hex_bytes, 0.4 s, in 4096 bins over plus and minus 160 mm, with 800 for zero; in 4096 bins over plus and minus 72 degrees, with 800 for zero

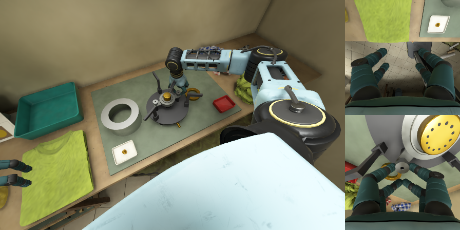R 40 534 487, 14 98 17, -90 5 43, 22, tips 19 -19 131, 19 19 131, -19 6 127, -19 -7 127. L -407 351 12, 2 100 1, 89 -3 46, 62, tips 19 39 131, 19 -39 131, -19 -39 131, -19 39 131. Base. Head -34 59. Camera 665, 0 86 51, 100 0 0

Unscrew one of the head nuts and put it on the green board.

84D89A7F06AA808289F0C8037F380D80081C80E80081180F8007EF80F8018047FF80080080071B800800800800800800800800800800800800800800800800800
